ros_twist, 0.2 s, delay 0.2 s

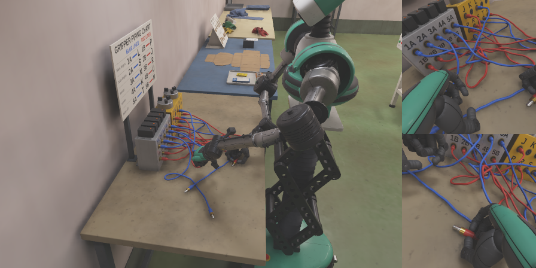R 275 121 -2, 9 31 -95, 96 -27 1, 2, tips 18 37 106, 18 64 108, 6 43 74, -10 40 66, -21 39 60. L 377 230 61, -19 -29 -94, -84 55 0, 13, tips 18 -28 106, 17 -67 108, 6 -43 74, -10 -40 66, -22 -39 60. Base. Camera 231 1204 818, 16 -84 -53, -98 -18 0

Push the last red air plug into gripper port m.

right_twist: {linear: {x: 0.000, y: 0.000, z: 0.000}, angular: {x: 0.00, y: 0.00, z: 0.00}}
right_gripper: {position: 0.000}
right_thumb: {thumb_x: 0.010, thumb_y: 0.060, thumb_z: -0.038}
right_index: {index_x: 0.011, index_y: -0.053, index_z: -0.032}
right_middle: {middle_x: 0.000, middle_y: 0.000, middle_z: -0.005}
right_ring: {ring_x: 0.000, ring_y: -0.003, ring_z: -0.005}
right_little: {little_x: 0.000, little_y: 0.000, little_z: -0.005}
left_twist: {linear: {x: 0.000, y: 0.000, z: 0.000}, angular: {x: 0.00, y: 0.00, z: 0.00}}
left_gripper: {position: 0.013}
left_thumb: {thumb_x: 0.000, thumb_y: 0.000, thumb_z: 0.000}
left_index: {index_x: 0.000, index_y: 0.000, index_z: 0.000}
left_middle: {middle_x: 0.000, middle_y: 0.000, middle_z: 0.000}
left_ring: {ring_x: 0.000, ring_y: 0.000, ring_z: 0.000}
left_little: {little_x: 0.000, little_y: 0.000, little_z: 0.000}
cmd_vel: {linear: {x: 0.000, y: 0.000}, angular: {z: 0.00}}
